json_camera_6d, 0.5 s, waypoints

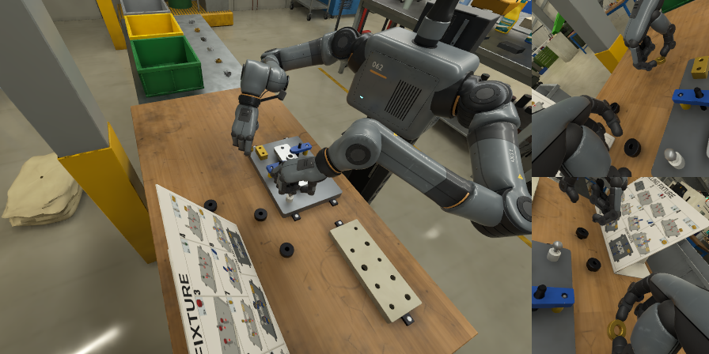R -57 -86 751, -8 65 76, -25 72 -64, 9, tips 16 28 108, 25 62 109, 6 45 64, -14 43 57. L 67 33 621, -8 65 76, 98 19 -6, 24, tips 17 -18 107, 26 -74 109, 6 -44 75, -13 -40 66. Base. Camera 626, 7 -64 -76
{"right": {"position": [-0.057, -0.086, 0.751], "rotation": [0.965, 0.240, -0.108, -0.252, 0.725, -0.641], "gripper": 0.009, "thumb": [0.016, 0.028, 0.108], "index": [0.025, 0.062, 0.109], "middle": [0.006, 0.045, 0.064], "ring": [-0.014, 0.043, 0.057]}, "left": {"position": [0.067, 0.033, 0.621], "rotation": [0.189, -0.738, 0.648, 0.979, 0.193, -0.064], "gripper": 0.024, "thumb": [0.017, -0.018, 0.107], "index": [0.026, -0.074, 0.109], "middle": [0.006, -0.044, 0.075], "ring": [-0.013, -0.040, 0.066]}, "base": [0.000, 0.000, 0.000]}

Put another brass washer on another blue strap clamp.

{"right": {"position": [0.038, -0.057, 0.748], "rotation": [0.996, -0.001, 0.091, 0.060, 0.762, -0.644], "gripper": 0.000, "thumb": [0.018, 0.033, 0.106], "index": [0.025, 0.055, 0.106], "middle": [0.006, 0.045, 0.064], "ring": [-0.013, 0.043, 0.057]}, "left": {"position": [0.067, 0.033, 0.621], "rotation": [0.188, -0.738, 0.648, 0.979, 0.194, -0.064], "gripper": 0.024, "thumb": [0.017, -0.018, 0.107], "index": [0.026, -0.074, 0.109], "middle": [0.006, -0.044, 0.075], "ring": [-0.013, -0.040, 0.066]}, "base": [0.000, 0.000, 0.000]}
